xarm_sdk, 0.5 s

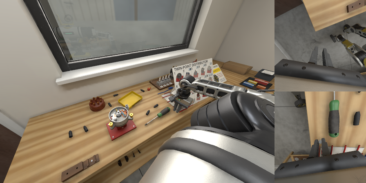R 201 -520 46, 0 0 -100, 100 -5 0, 11. L 331 300 186, -1 0 -100, -75 -66 1, 16. Base. Head -45 38. Camera 101 -61 505, 56 -56 -61, -71 -71 0
right.set_servo_cartesian([201.1, -520.2, 45.7, 179.9, 0.3, 87.4])
right.set_gripper_position(83)
left.set_servo_cartesian([331.5, 300.0, 186.3, 179.7, 0.1, -49.0])
left.set_gripper_position(123)
base.move(0.0, 0.0, 0.0)
head.move(-45.1, 37.9)

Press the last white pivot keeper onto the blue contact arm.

right.set_servo_cartesian([249.1, -432.3, 117.0, 180.1, 0.3, 70.2])
right.set_gripper_position(0)
left.set_servo_cartesian([331.7, 300.0, 186.6, 179.7, 0.1, -49.0])
